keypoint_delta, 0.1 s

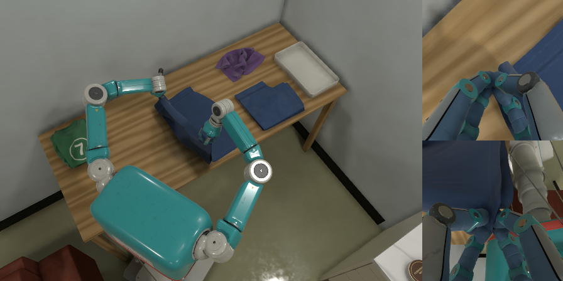R -25 1333 709, -33 92 -20, -19 -27 -94, 6, tips 0 -13 119, 5 0 122, 0 6 124, -9 0 122. L -281 1437 1060, -16 87 46, 81 -15 57, 0, tips 0 6 122, 3 0 125, 0 -6 125, -10 0 119. Base. Camera 2351, 0 88 47, 100 0 0

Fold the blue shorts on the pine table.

R503500501498499494501503506t500523482i462500455m500458450r540500457 L502501502500499500500499500t500470472i456500447m500543446r535500466 B500500500
